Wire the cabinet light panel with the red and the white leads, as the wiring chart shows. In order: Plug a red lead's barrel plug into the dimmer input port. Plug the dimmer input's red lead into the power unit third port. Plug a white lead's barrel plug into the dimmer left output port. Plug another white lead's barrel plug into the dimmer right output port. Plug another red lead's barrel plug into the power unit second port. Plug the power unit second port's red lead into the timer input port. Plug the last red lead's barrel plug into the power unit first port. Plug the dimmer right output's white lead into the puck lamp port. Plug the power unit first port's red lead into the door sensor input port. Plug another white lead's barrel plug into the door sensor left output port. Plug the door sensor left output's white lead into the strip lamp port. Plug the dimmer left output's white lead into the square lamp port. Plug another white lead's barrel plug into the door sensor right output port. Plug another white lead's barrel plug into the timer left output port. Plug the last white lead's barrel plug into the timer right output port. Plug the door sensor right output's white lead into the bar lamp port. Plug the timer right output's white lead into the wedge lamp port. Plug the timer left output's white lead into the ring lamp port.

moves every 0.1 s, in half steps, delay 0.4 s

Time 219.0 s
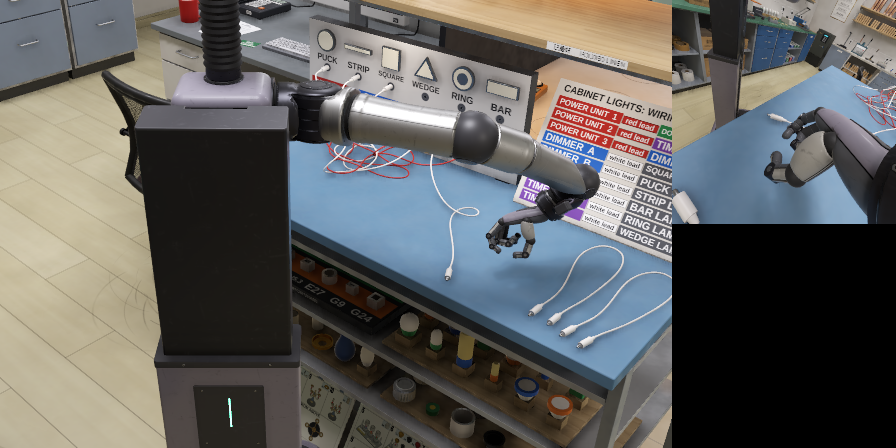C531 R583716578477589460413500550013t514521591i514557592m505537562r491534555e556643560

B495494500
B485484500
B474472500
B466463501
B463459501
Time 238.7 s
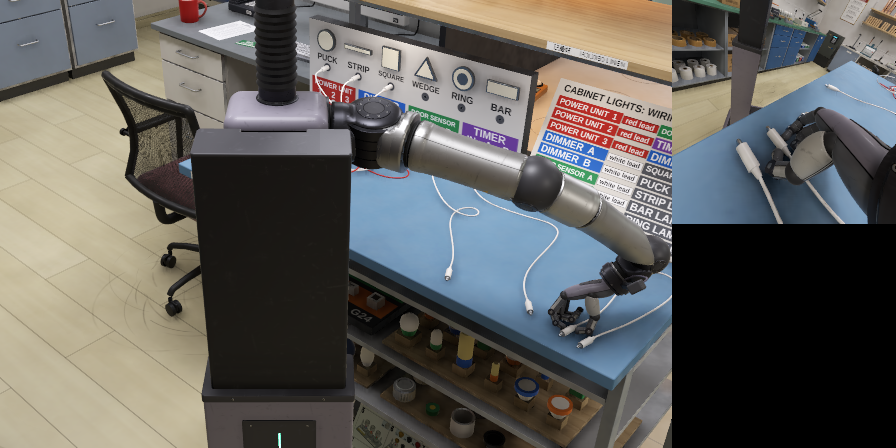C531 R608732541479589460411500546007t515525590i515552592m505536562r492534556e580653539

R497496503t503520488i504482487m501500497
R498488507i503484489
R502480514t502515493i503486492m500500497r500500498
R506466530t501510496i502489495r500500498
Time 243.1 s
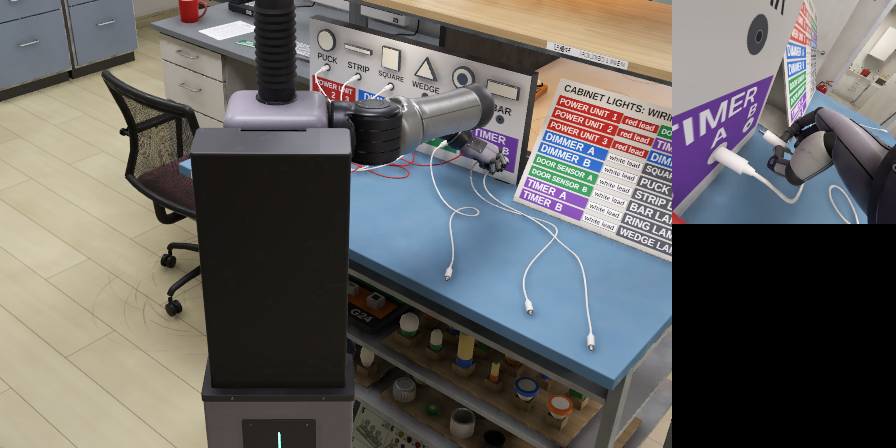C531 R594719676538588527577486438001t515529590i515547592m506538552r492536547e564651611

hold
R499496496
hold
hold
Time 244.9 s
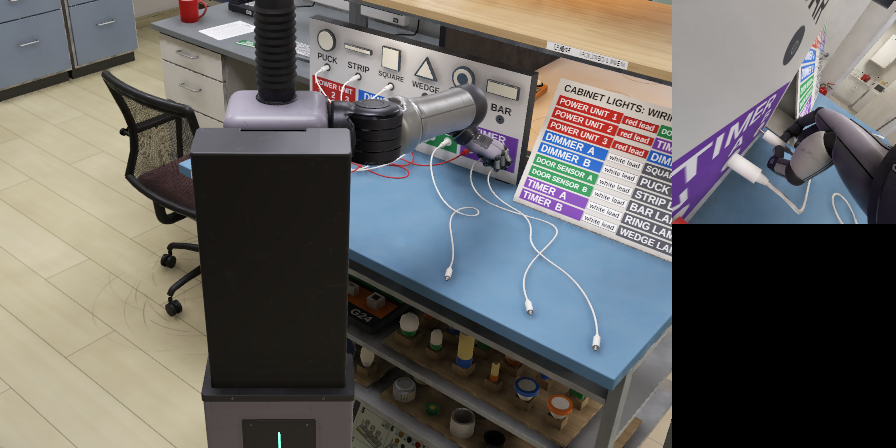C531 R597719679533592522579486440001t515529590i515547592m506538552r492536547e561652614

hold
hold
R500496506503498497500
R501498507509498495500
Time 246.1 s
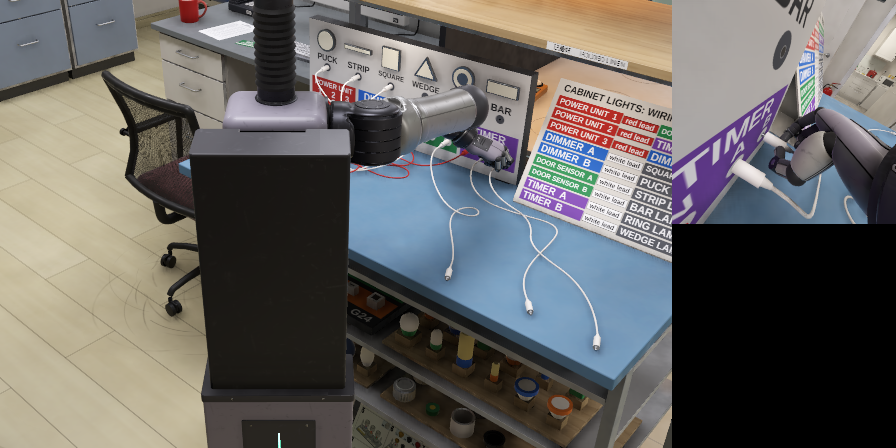C531 R598719680539587531579486440001t513529590i515547592m506538552r492536547e562652613

R505498517
R502498511
R500498506
R497498503
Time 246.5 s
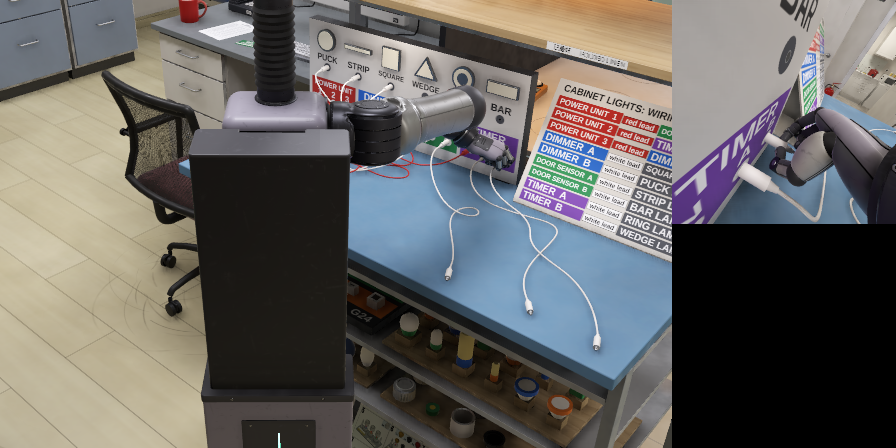C531 R599719681540586532579486440001t513529590i515548592m506538552r492536547e561653614

R496498498
hold
R496498501
hold
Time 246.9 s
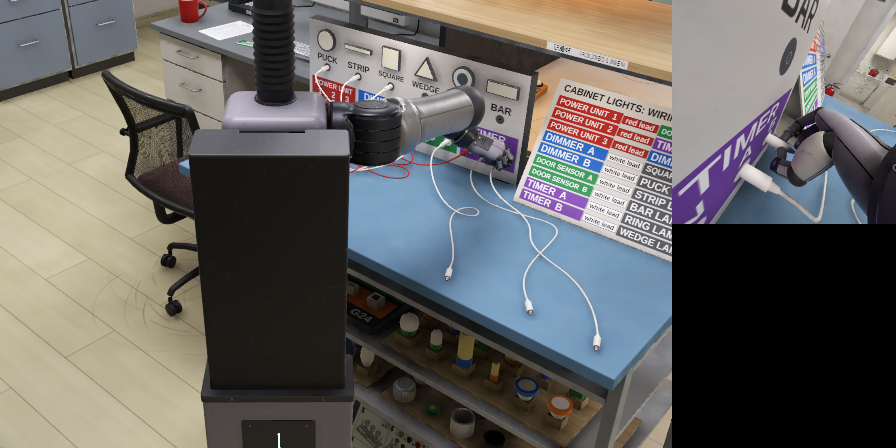C531 R599718681540585533579486440001t512530589i515548593m506538552r492536547e561653614

hold
R497498500t504520487
hold
hold
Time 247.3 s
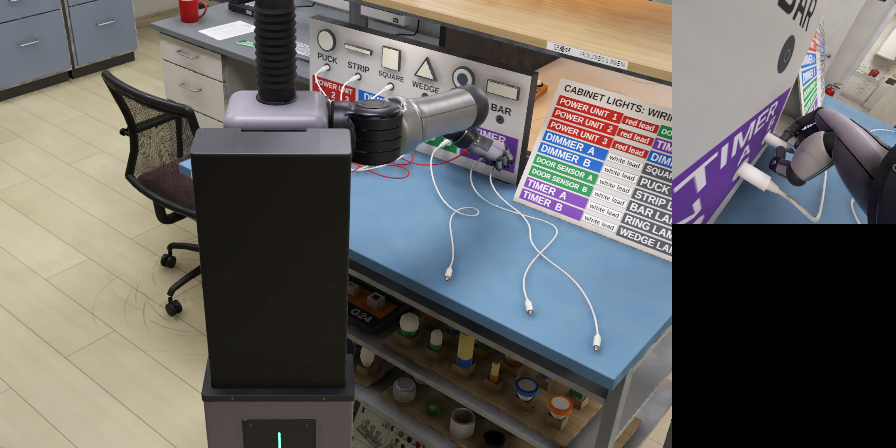C531 R599719681540585533579486440001t513529590i515548593m506538552r492536547e562652614

hold
Rt502514492i503485490
Rt501503498i501496498
Rt500499500i500501500
Rt500497500i499502500
Rt500496500i499503499
Rt500495500i499506499m500500501r500500501
Rt500494501i499509499m500499504r500499504
Rt501497500i499506499m500499505
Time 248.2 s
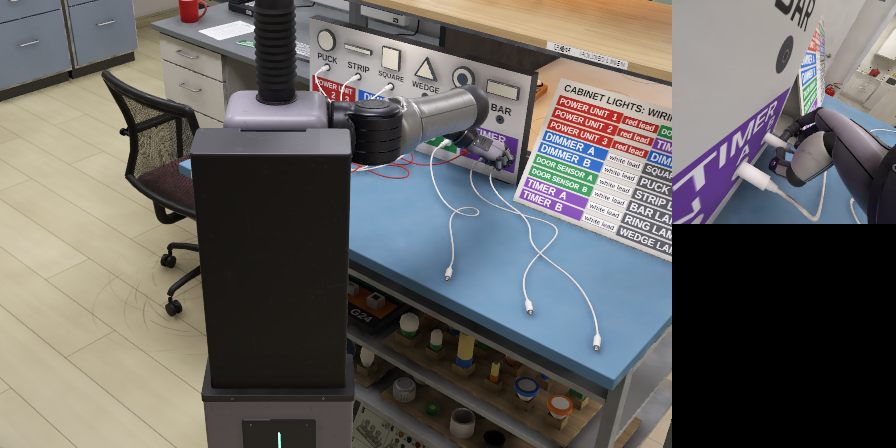C531 R599719681540585533579486440003t513528590i515549593m506538552r492536547e562652613

Rt501498501i500502500m500500505r500499505
Rm500500505r500499504
R497494494t501499501i500499500m500500505r500499504
R492482477m500499504
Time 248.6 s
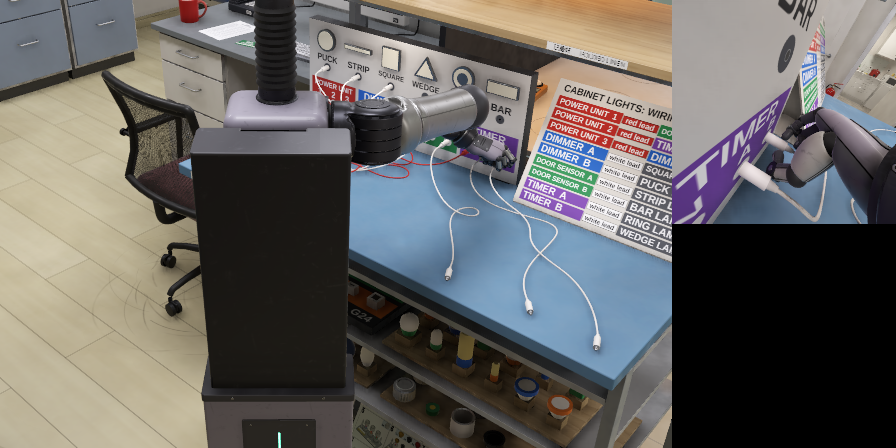C531 R599719681540585533579486440012t513523590i514557592m506538554r492535549e562652613

R488470454t501500500
R482458424r500500501
R477454401500506500500
R470454383500526503500
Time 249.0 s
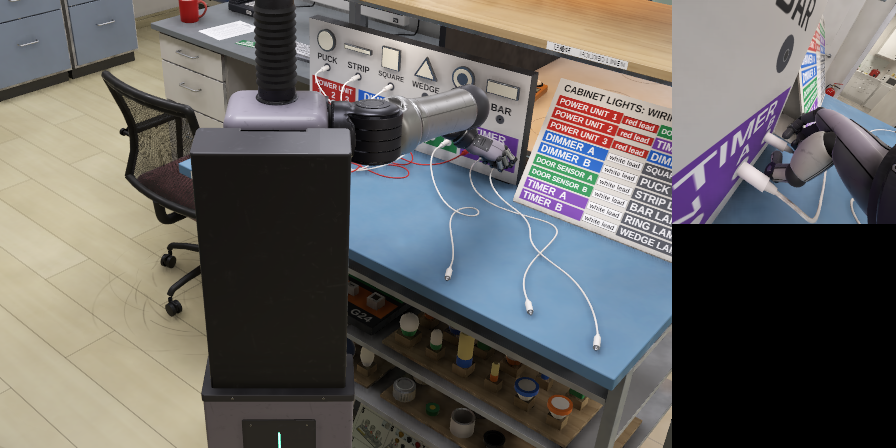C531 R598718681540585533579486440013t514522591i514557592m506537561r492534554e562652613

R468458374500546503500
R466464376500562503500
R466470381500572503500
R469476390500576503500
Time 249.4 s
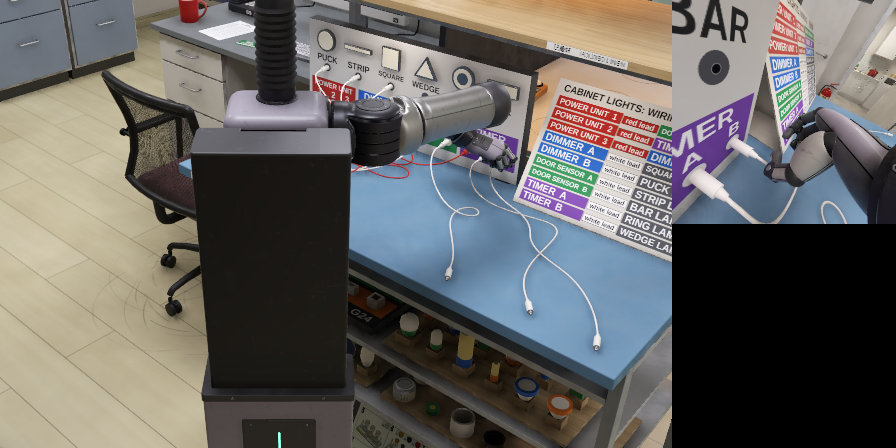C531 R596712669540585533578486439013t515522591i514557592m506537562r492534555e570647605

R470482394501578504500e514490476
R471486398503578503500
R473488403503578503500
R472490406501580501500
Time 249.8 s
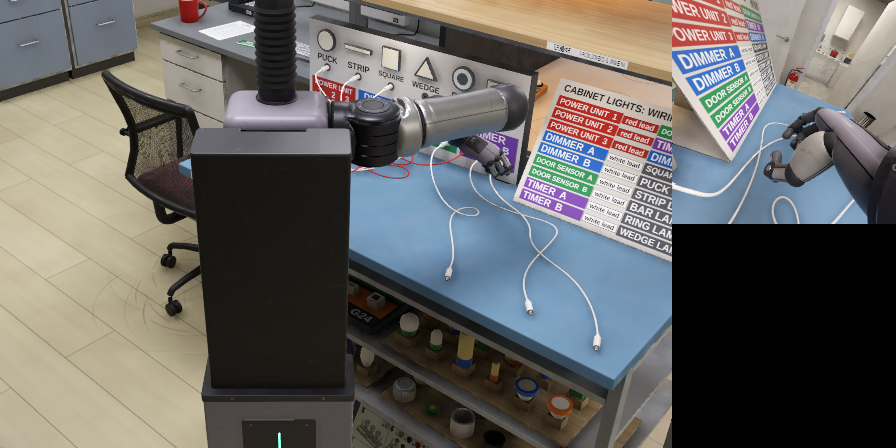C531 R591707649547586519555489417013t515522591i514557592m506537562r492534556e576644596

R472492411501580501500
R472496414501580501500
R472498417501578501500
R473500421503578500500
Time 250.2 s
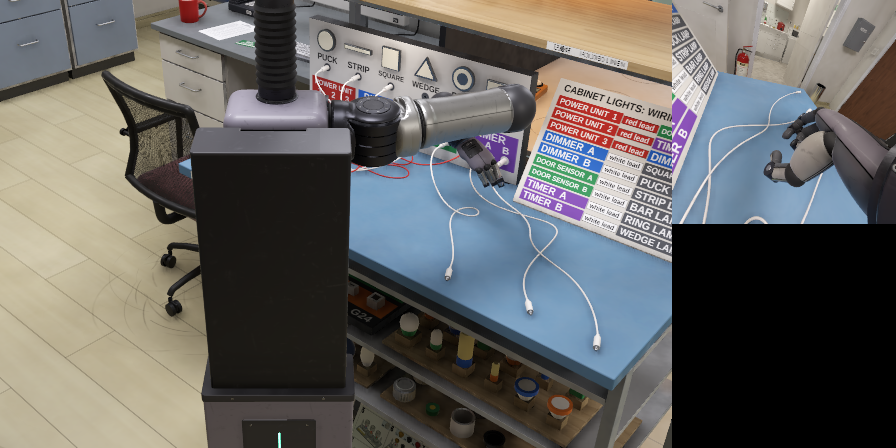C531 R587705632550587500515491402013t515522591i514557592m506537562r492534556e579642591

R473502424503578500500
R473504427503578500500
R473506430503578500500
R471508434504576499500e509534413
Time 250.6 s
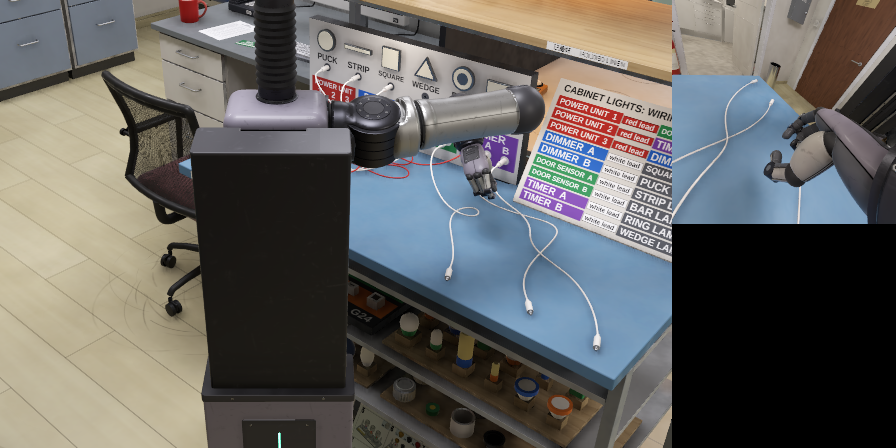C531 R582704617545587480472493404013t515522591i514557592m506537562r492534556e581640585

R471512437504576499500e504542407
R471514442504576499500e498548404
R469518446504576499500e492542406
R466520452501576499500e488534410
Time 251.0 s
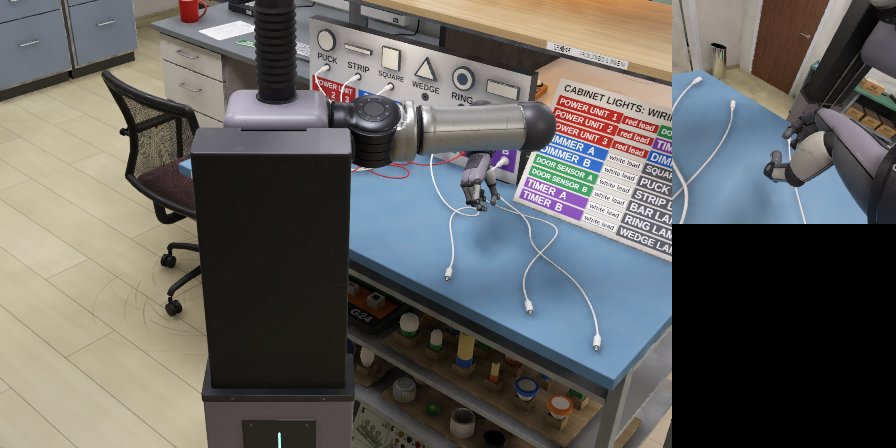C531 R578705605533588465434495425013t515522591i514557592m506537562r492534556e584643573

R466524458500576497500e484526412
R464526468502576496500
R464532476502574496500
R462536489502570496500
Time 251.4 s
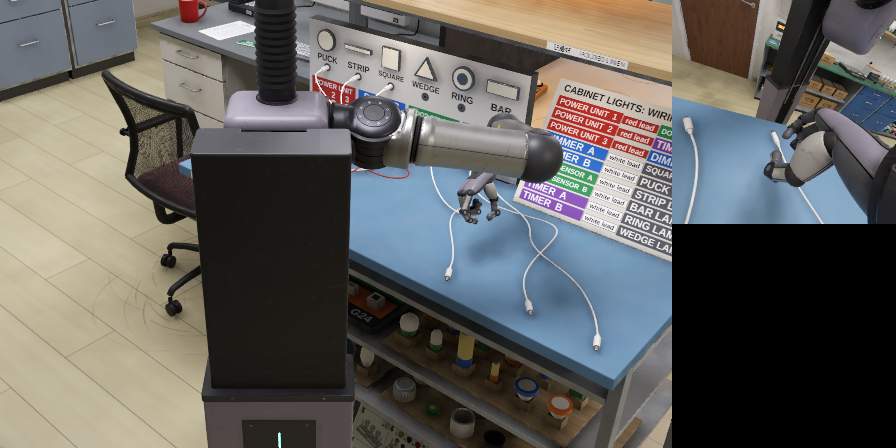C531 R573708595516589457409497460013t515522591i514557592m506537562r492534556e584650558

R463538501501560499500
R463538516501542499500
R466538526501526499500
R472530526
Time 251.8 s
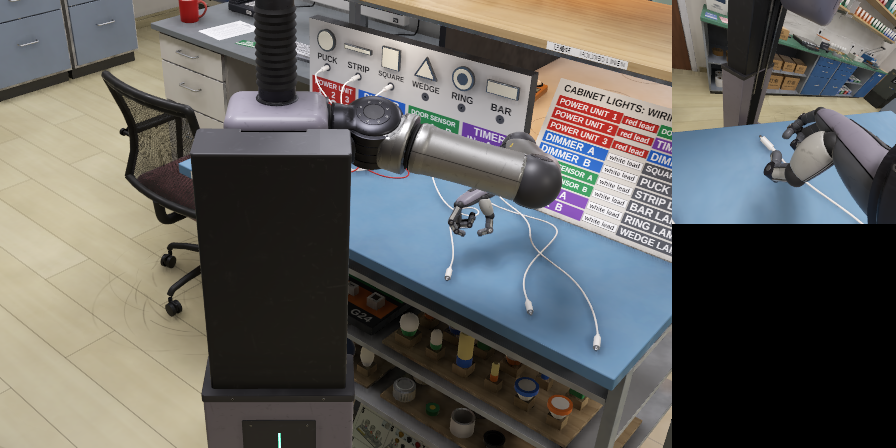C531 R567713590499589454400499501013t515522591i514557592m506537562r492534556e581655544

R479522522
hold
hold
hold
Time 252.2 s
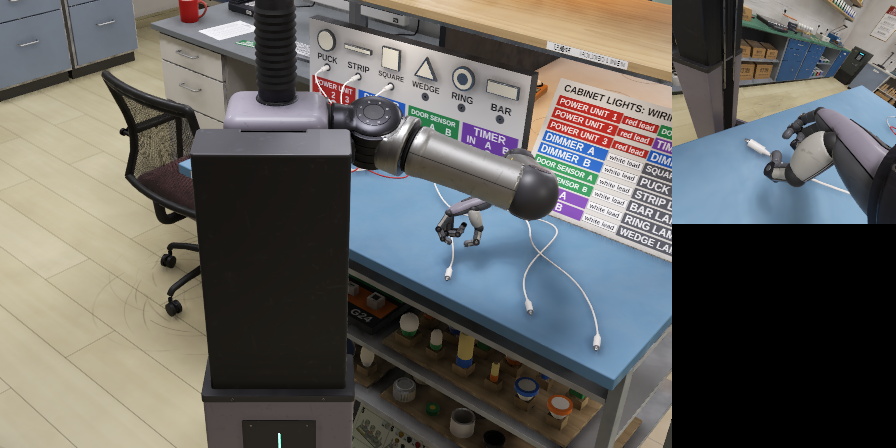C531 R561719592489589456403500525013t515522591i514557592m506537562r492534556e579657539

hold
hold
hold
R498500504
hold
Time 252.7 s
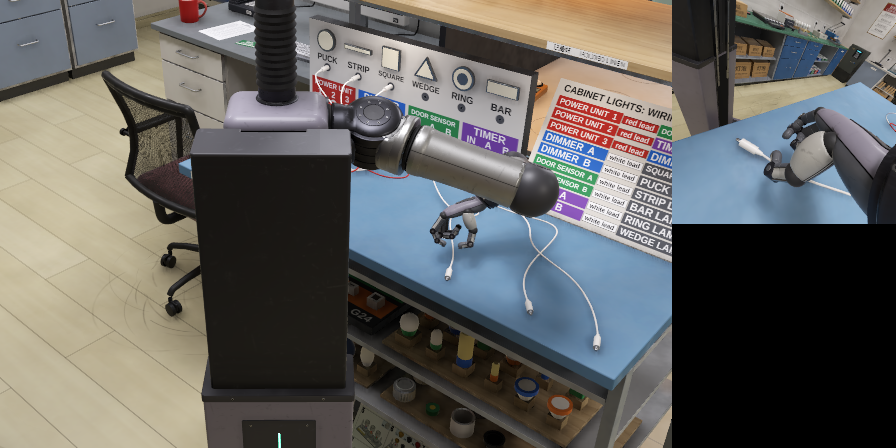C531 R559721594489589456403500526013t515522591i514557592m506537562r492534556e580657541

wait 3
R496508487
R492518474
R490532460500498500500
R487542457
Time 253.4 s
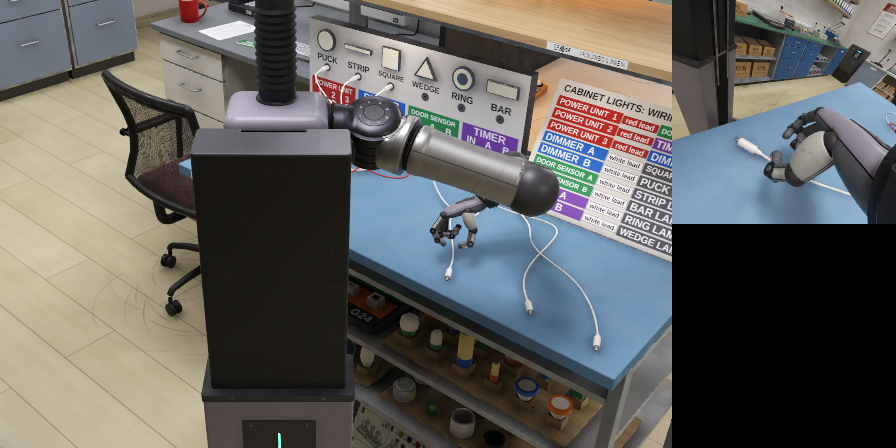C531 R559721594489589456403500526013t515522591i514557592m506537562r492534556e580657542

R490546463
R492542474
R496532487
R497522494t500504500i501496500
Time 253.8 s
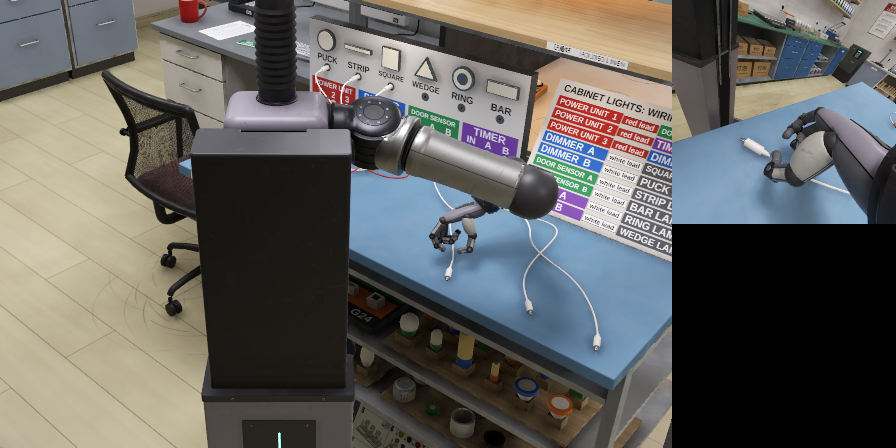C531 R559724591489589456403500525013t515522591i514557592m506537562r492534556e579658540

Rt500505500i501495500
Ri501495500
Ri500495500
R499500501i500495500
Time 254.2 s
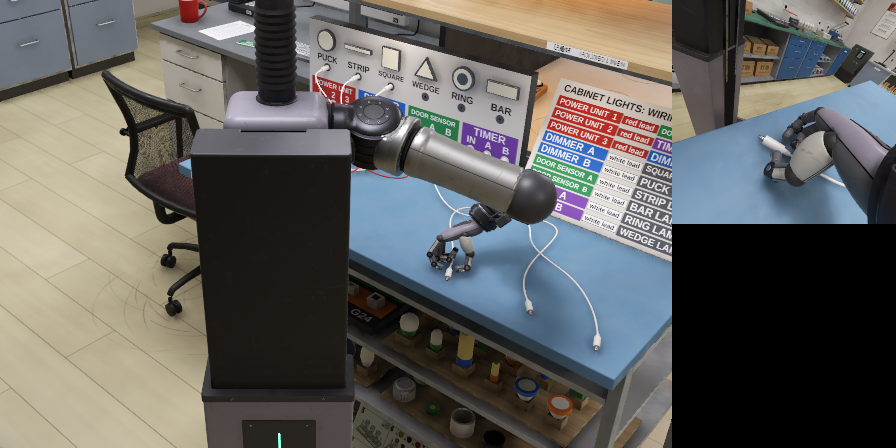C531 R557731586489589456403500525013t515522591i514557592m506537562r492534556e578658538

Rt500501500i500495500
Ri500499500
Rt500506497i501493496m500500499r500500499
Rt501514491i503486490m500500497r500500497
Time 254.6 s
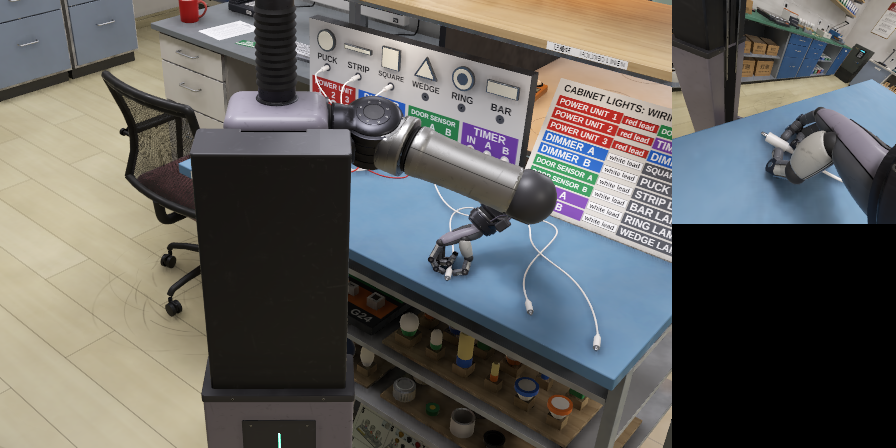C531 R557732586489589456403500525005t515526591i515552592m506537562r492534556e578659538

Rt503520487i505481485
R499498501i504483487m500500497
R501492507t503518490i504483489m500500497r500500498
R508484517t502513494i503486493r500500498
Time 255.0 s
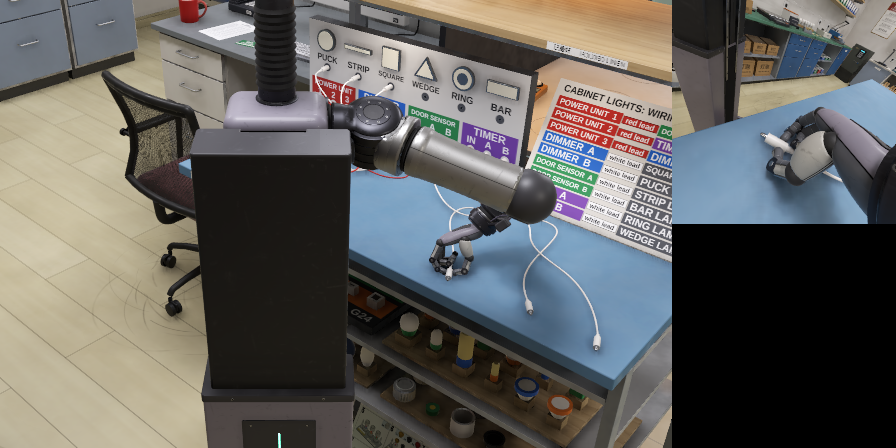C531 R557732586489589456403500525003t515527591i515549592m506537562r492534555e578659538

R519472532t501509496i502490495m500500497r500500498
R528462545499498501500t501508496i502491495r500500498
R535454561499486501500m500500497r500500498
R538450571500472500500r500501498
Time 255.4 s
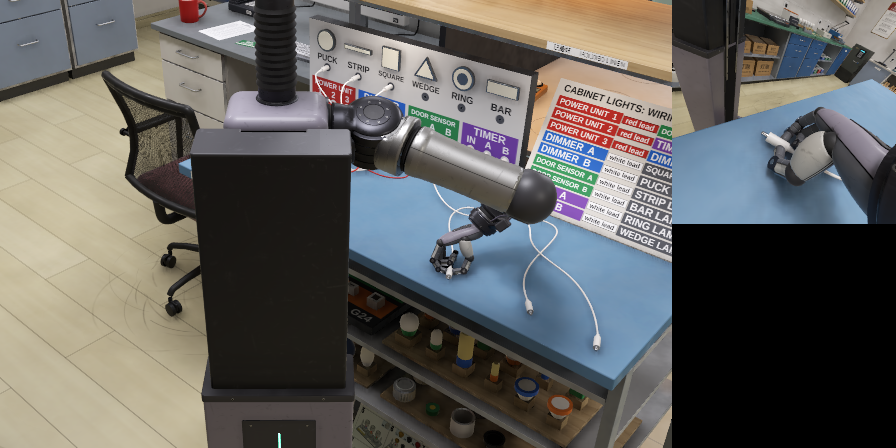C531 R558732586489589456403500525000t515529589i516547590m506537558r492534552e578658538

R537450578500452500500
R533452576500438500500m500501499r500501498
R528456575499428499500
R527460570499424499500
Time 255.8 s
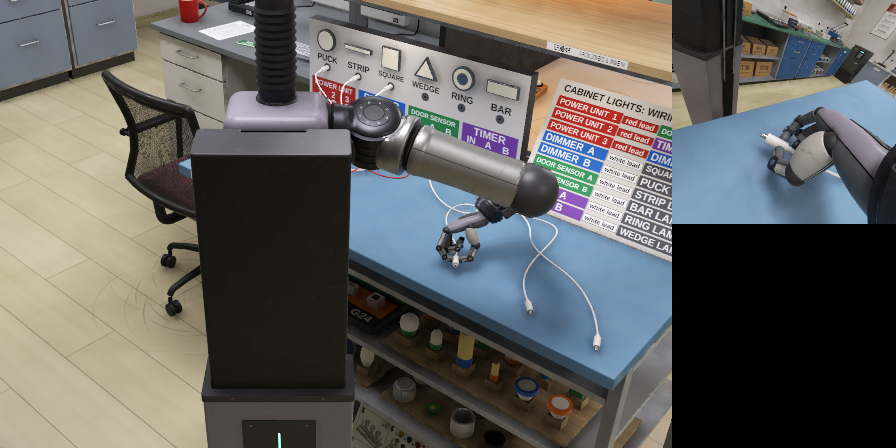C531 R562727592489589456403500523001t515528590i517547591m506537555r492534550e580657543

R524462567500424497500
R520466563500424500500t502510495i500490494m500500499r500501499
R519468562500424500500
R518470560500422500500
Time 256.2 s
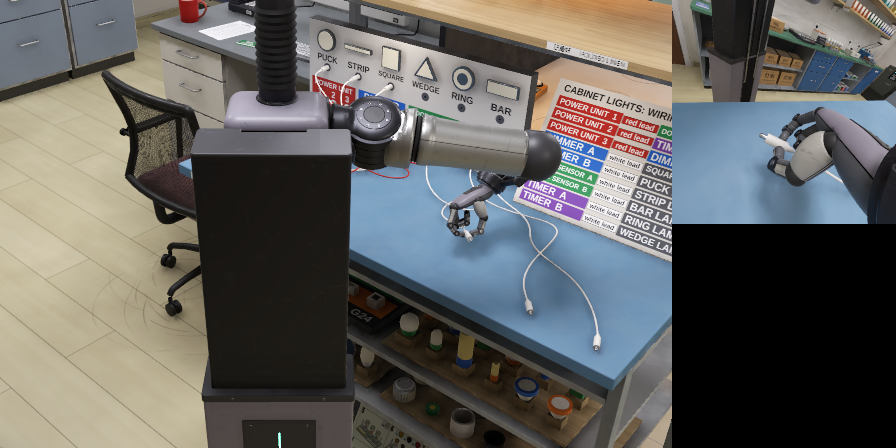C531 R568720604503589455400499492002t515528590i517547591m506537553r492535548e584649563

R519470559500422500500
R518472557500422500500t502509496i499491495
R518472557500424500500
R516474556501424499500
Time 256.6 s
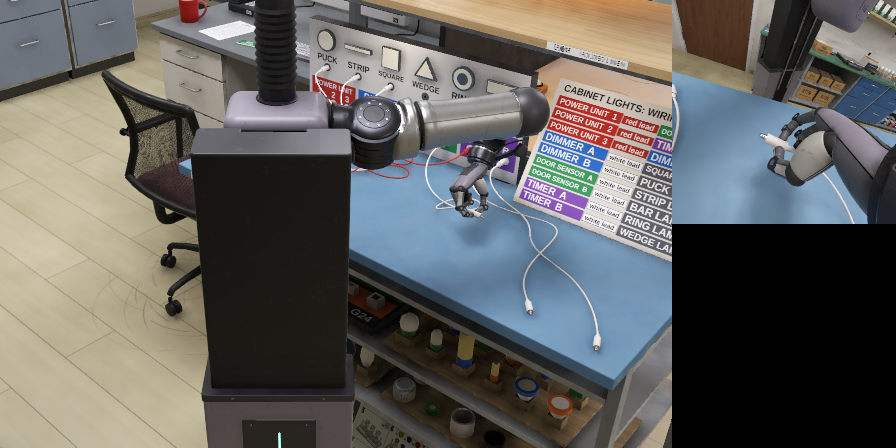C531 R573714615522589460413500451002t515528590i518547591m506538553r492536547e581639583

R516474556501422499500
R516474556501422499500
R516474556499422499500t502510495
R516476556499424499500i502490495
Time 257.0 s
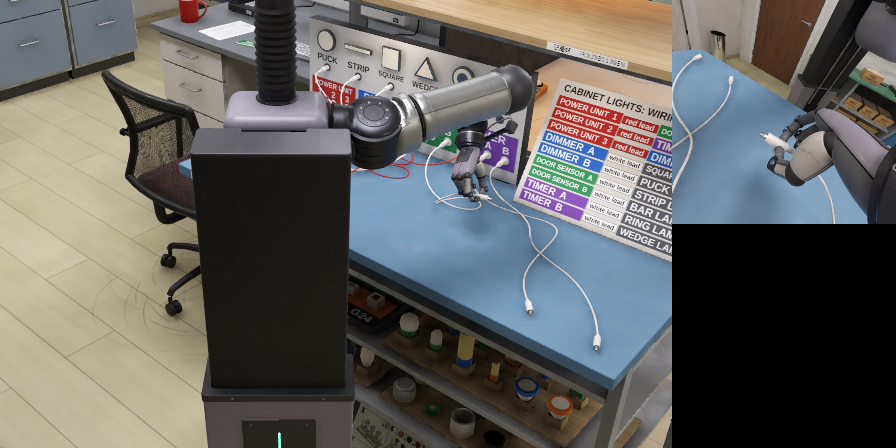C531 R577710625536589473442499419002t515528590i515547591m506538552r492536547e576634595

R518476557500424500500t502511494
R518476557500424500500t501512494i502489494
R518476560501422499500t501513494i502488493
R518476560501422499500i502488493
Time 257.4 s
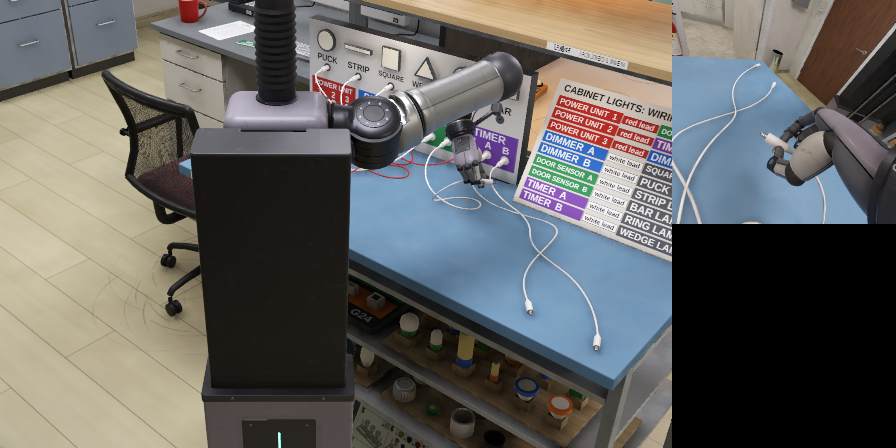C531 R580706635544589492482500402002t515528590i515547591m506538552r492536547e572631600

R517476563501422499500
R520476566500424500500i501487492
R521474576500428500500
R522472586500434500500t502515492i502486491
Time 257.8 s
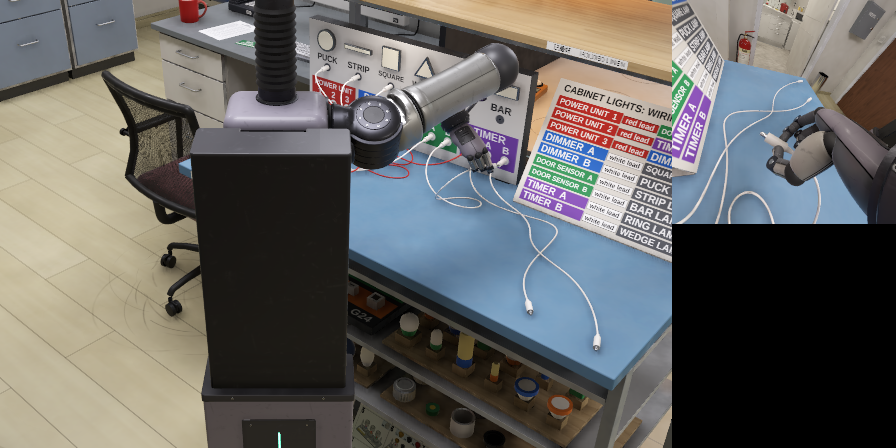C531 R583702645544589511525500403002t516528590i517547592m506538552r492536547e571627602

R522472597501454499500t503517490i503484489
R519472603t503519488i504482487
R513478597t503521487i504481486
R505484582
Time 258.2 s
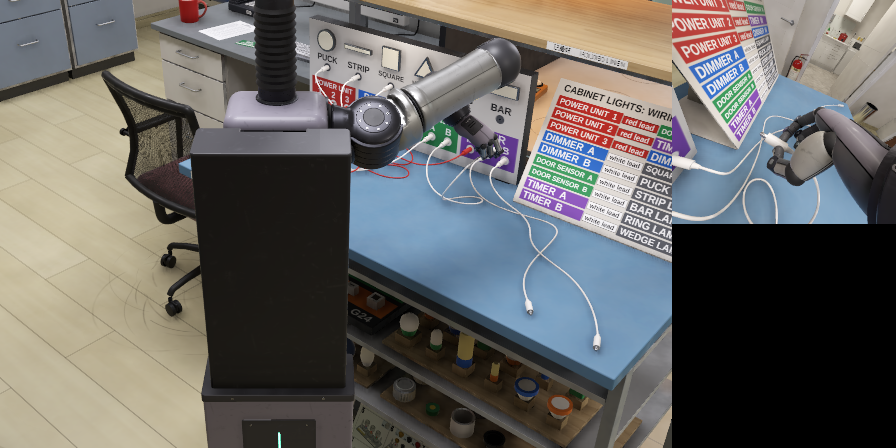C531 R587699657535589528563500423002t515528590i516547592m506538552r492536547e571624600

R497492552
R492498524i505481485
R491502505
Rt503517490i504484489
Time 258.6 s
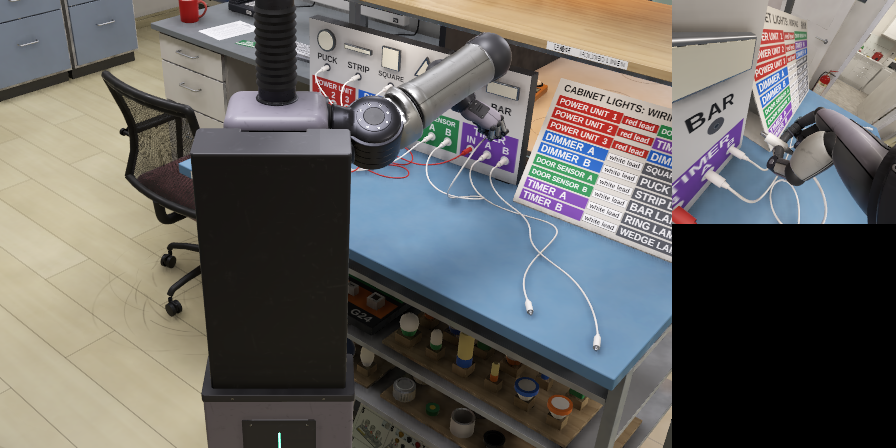C531 R590694673529589535578500437001t516528590i515547592m506538552r492536547e566624606

R494500497t502513493i503487492m500501499r500501499
Rt501510495i502490494
hold
Rm500500501r500500501
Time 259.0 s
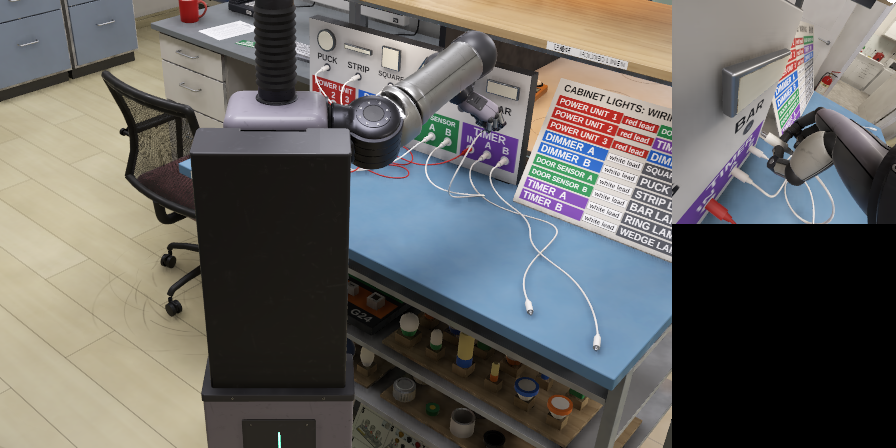C531 R590694680529589535578500437001t516529590i515547592m506538552r492536547e562625611

hold
hold
hold
hold
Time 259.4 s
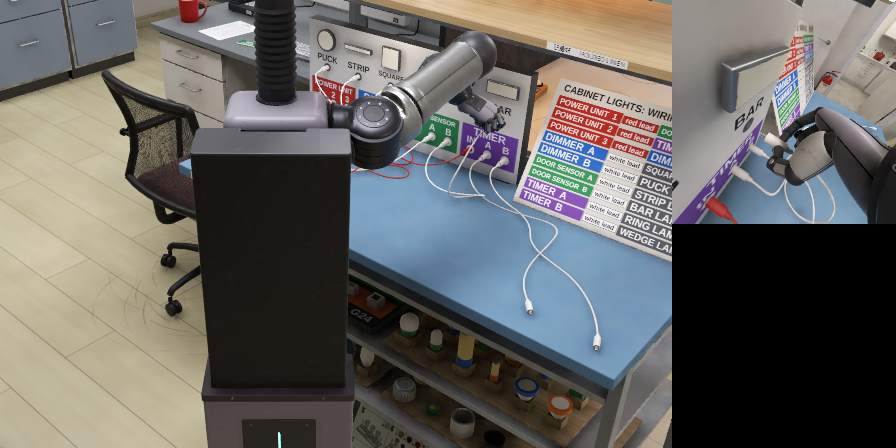C531 R589694680529589535578500437002t516528590i517547592m506538551r492537546e562625611

R497496497
hold
hold
hold
R505500506501508499500
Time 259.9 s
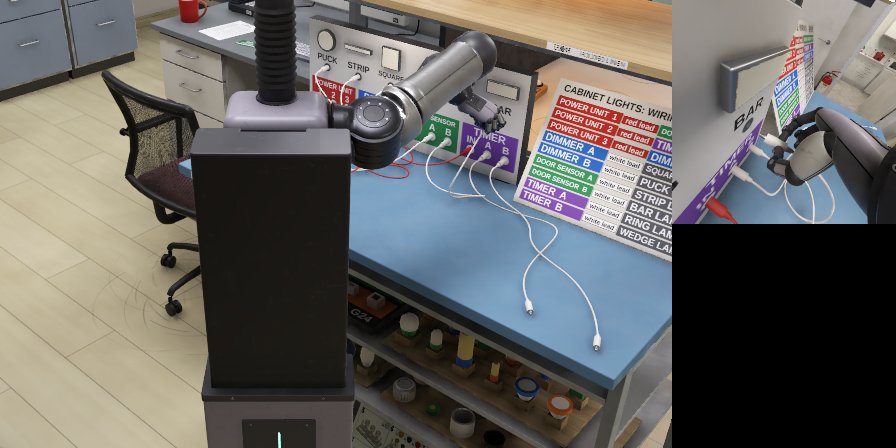C531 R589694680529589535578500437002t515528591i517547592m506538553r492537547e562625611

R512502513503516497500
R515504519
R513502517
R509500513503502497500
R508496509504500496500t503511495
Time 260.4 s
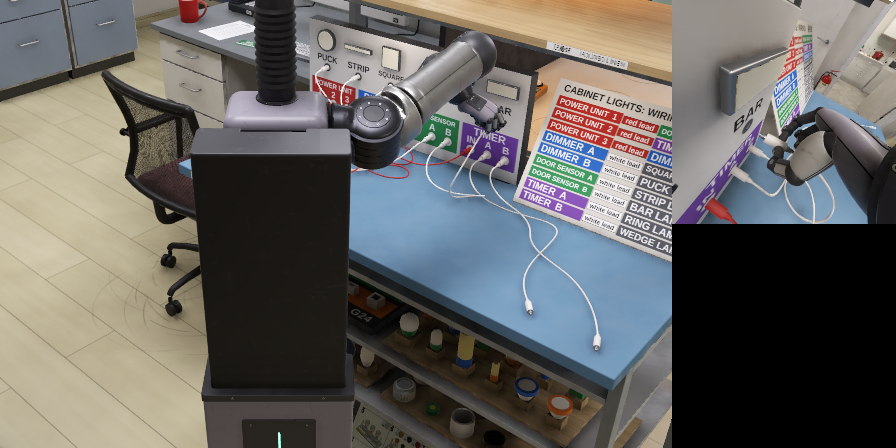C531 R590694680530589535576500435002t515528591i517547592m506538553r492537547e562625611

R504494507506500495500
R500490506
R498492504504498496500t503512494i501489493
Rt503514492i501487491
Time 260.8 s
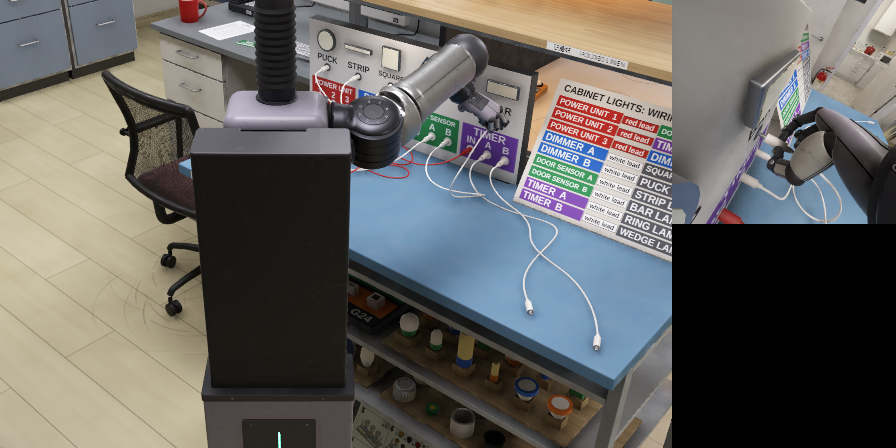C531 R592695683533588535573500432002t515528591i517547592m506538553r492537547e559628615

Rt503516491i502485490
Rt504518489i504484489
Rt503520488i504483488
Rt504522486i505481485
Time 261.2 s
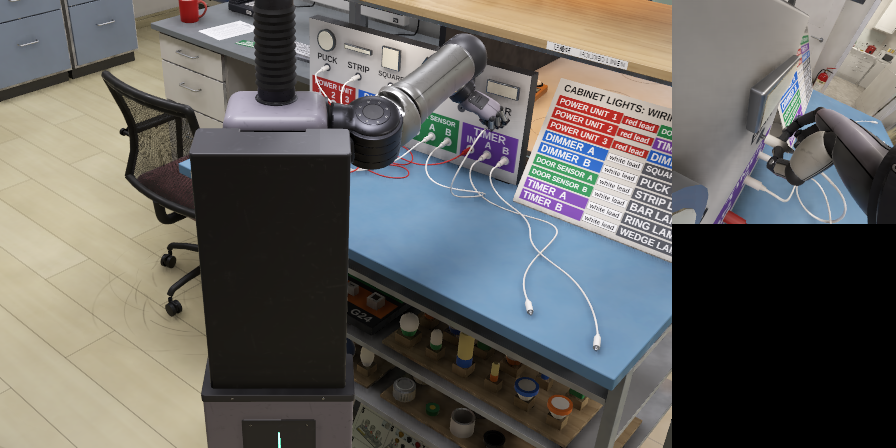C531 R593694684534586537573500432002t515528591i515547592m506538553r492537547e559628615

R503496503501498499500
R504498504503494497500
R507498507506492495500
R508498512507494493500
R508496514507496493500
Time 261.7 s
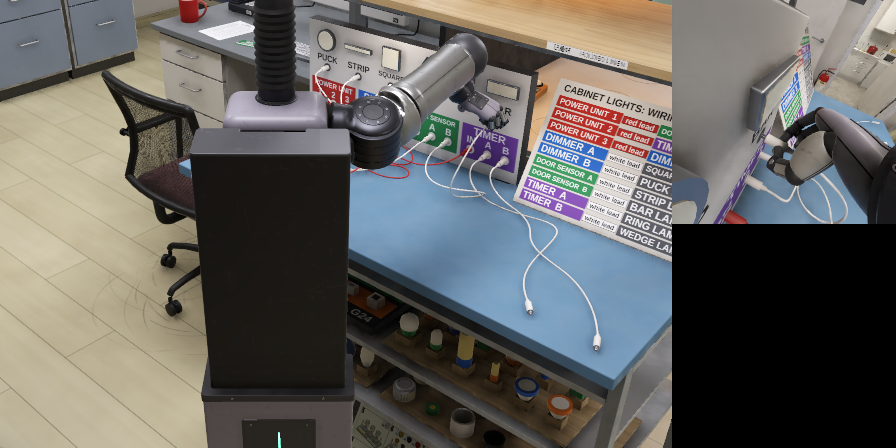C531 R592694684535586537574500432002t516528591i515547592m506538553r492537547e559627615

R508496517
R509496519
R511496520
R509498522
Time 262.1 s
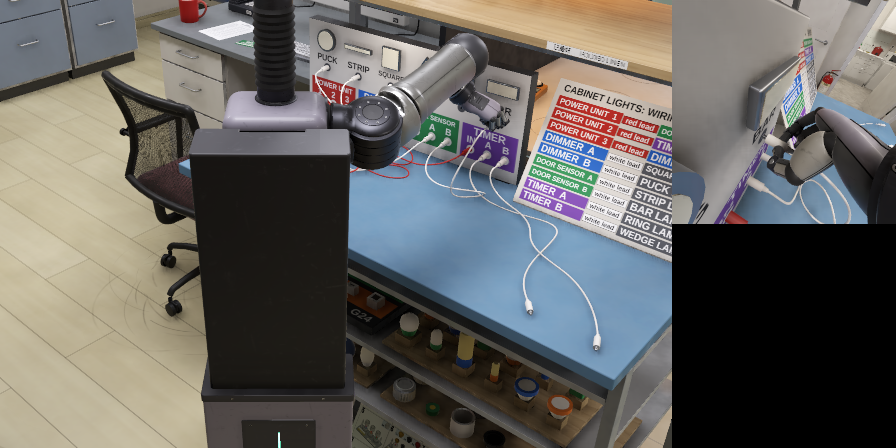C531 R593694685535584540576500435002t515528590i515547592m506538553r492537547e559627615

R508496517t503520487
R506498516
R502498511
R500500506
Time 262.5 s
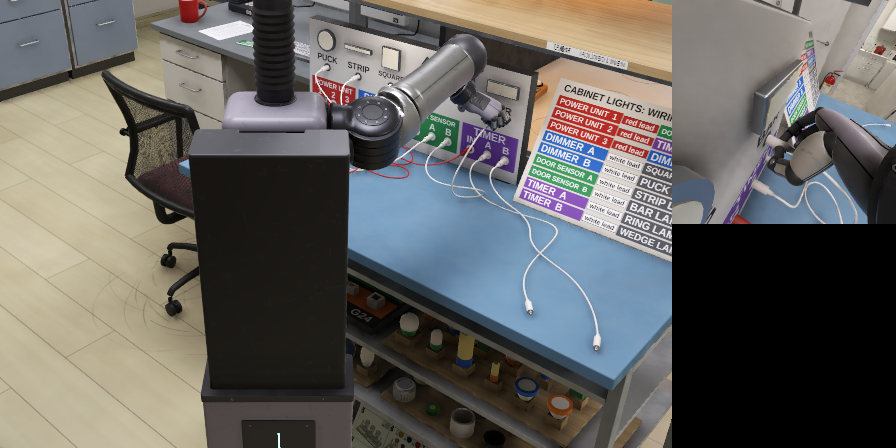C531 R594694686537583542576499435002t515529590i515547592m506538553r492537547e559628615

R497500500
R496500498
R494500497
hold
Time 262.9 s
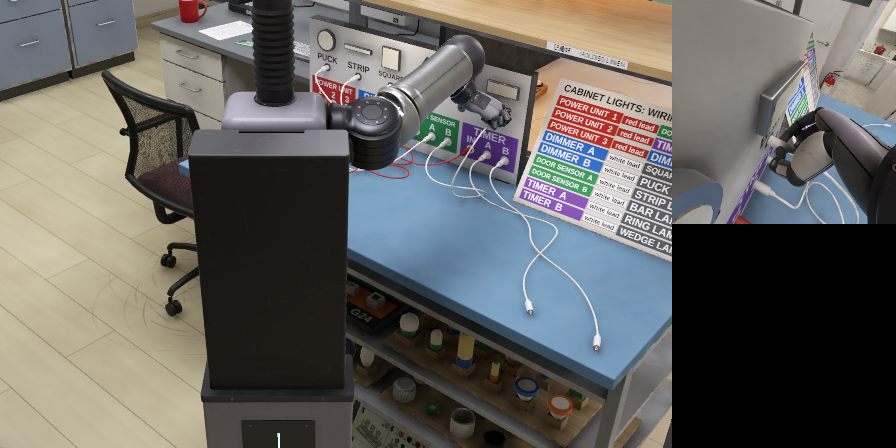C531 R594694686537583542576499435002t513529590i515548592m506538553r492537547e558628616

hold
hold
Rt502517490i504483488
Rt501507497i502493496
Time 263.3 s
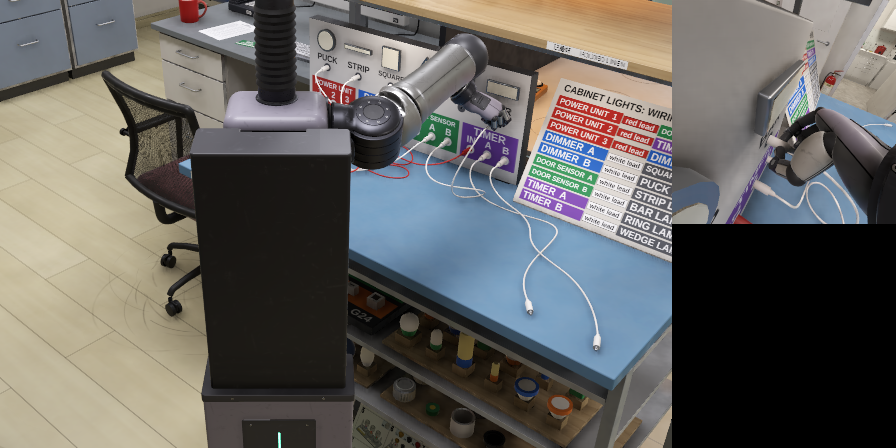C531 R594694686537583542576500435002t514529590i515548592m506538553r492537547e559627615

Rt500499500i500501500
Rt500498500i499502500
Rt500496500i499503500
Rt500496500i499503500
Rt500492501i499508499m500499504r500498503
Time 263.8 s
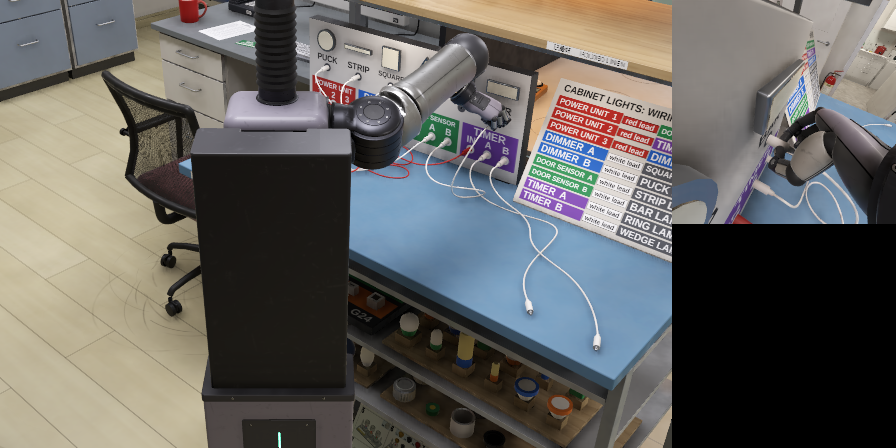C531 R594694686536583542576500435002t514529590i515548592m506538553r492537547e559627615

Rt500496500i499508499m500498506r500497505
Ri499504499m500498506r500498505
Ri500501500m500499506r500499505
R499496496i500499500r500500504
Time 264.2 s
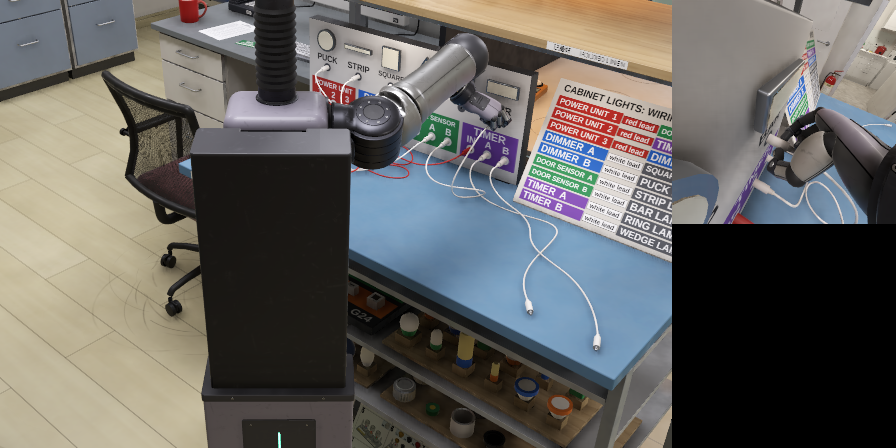C531 R594694686536583542576500435007t514526590i515551593m506538553r492537547e559627615

R499486482
R500474462m499501502r500500502
R508470432501508501500
R515472407501516501500
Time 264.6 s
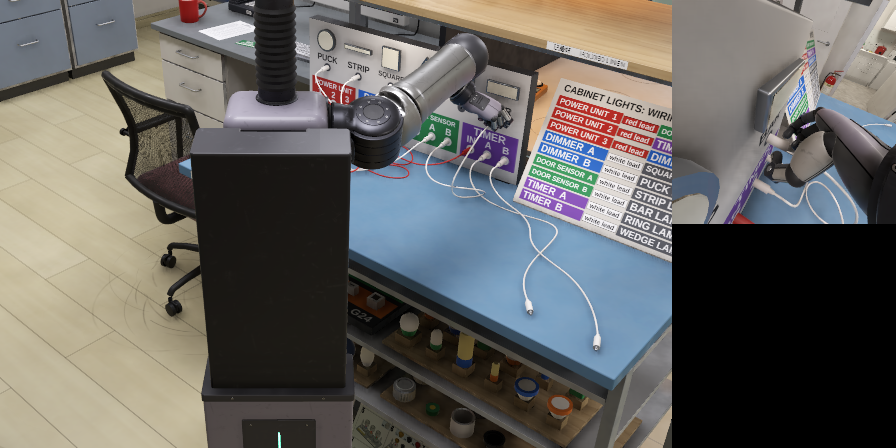C531 R594694686536583542576499435013t514522590i514558592m506536559r492534552e559627615

R526482384499536501500
R533490371499554501500
R536498363497568503500
R539504360497574503500e543518441
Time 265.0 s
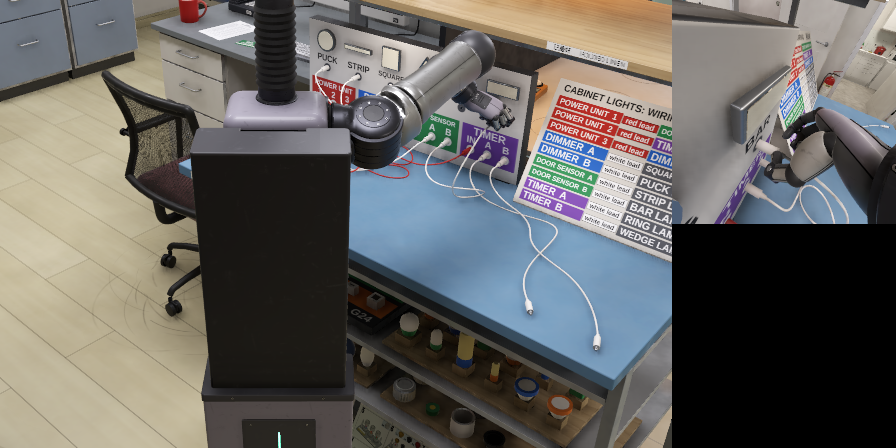C531 R594691681537583542576500435013t514522590i514557592m505537562r492534555e563624610

R539508360497576503500e543528438
R542512360497578503500e539528439
R541516361498578504500e532520443
R541518361498578504500e525508444
